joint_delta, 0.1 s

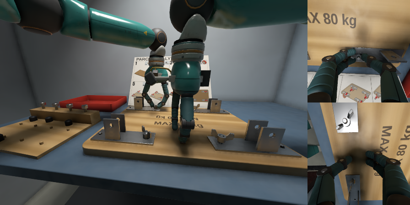R joints 108 45 -76 113 89 -87 91, 411 -24 34, 0 0 -100, 100 2 0, 32, tips 0 -25 145, 12 24 146, -12 25 146. L joints 111 38 -77 69 -88 88 146, 594 55 43, 0 1 -100, -1 100 1, 12, tips 0 14 144, 12 -15 146, -12 -14 145. Torso joints 400. Base. Camera 190 12 156, 96 12 -25, 13 -99 0

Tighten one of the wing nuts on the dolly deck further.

R494497494500490507503506t500495502i500500500m500501501 L498503502502497500379507t500504502i500498501m500497501 B500500500
